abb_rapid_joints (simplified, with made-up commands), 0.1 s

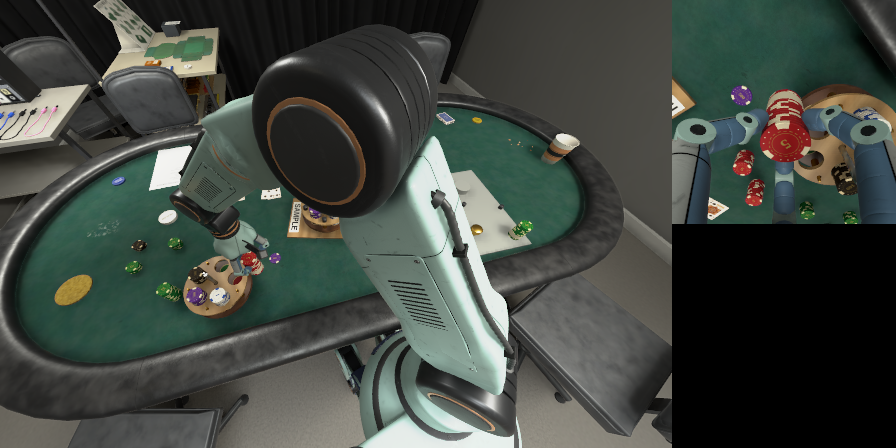R joints -35 23 103 -7 48 -53, 377 273 921, -3 -2 -100, -5 100 -2, 33, tips 0 -23 146, 21 13 146, -23 13 146. Torso joints 241. Base. Camera 39 179 1477, 51 -25 -83, -44 -90 0
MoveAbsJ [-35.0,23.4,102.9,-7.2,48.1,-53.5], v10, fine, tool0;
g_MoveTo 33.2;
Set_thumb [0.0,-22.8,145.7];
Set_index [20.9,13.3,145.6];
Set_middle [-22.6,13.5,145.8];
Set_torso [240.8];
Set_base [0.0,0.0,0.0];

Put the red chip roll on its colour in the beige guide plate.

MoveAbsJ [-37.7,26.6,97.5,-7.3,50.4,-59.3], v300, fine, tool0;
g_MoveTo 18.7;
Set_thumb [0.0,6.1,128.9];
Set_index [-15.6,-7.9,117.8];
Set_middle [13.8,-10.0,117.8];
Set_base [0.1,-0.1,0.0];
